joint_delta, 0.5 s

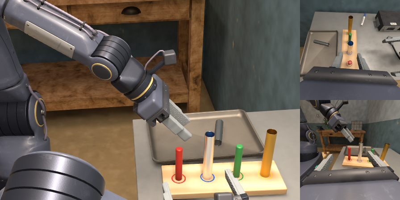R joints 16 36 4 99 59 83 39, 454 -86 145, -8 99 -7, 99 8 10, 110. L joints -99 27 -77 119 -12 23 28, 450 66 166, 66 -6 -75, -10 -100 0, 45. Torso joints 392. Camera 336 -625 671, 5 85 -53, 100 -8 -3

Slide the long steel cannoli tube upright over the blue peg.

R500500500500500499500500 L422483440489485552511500
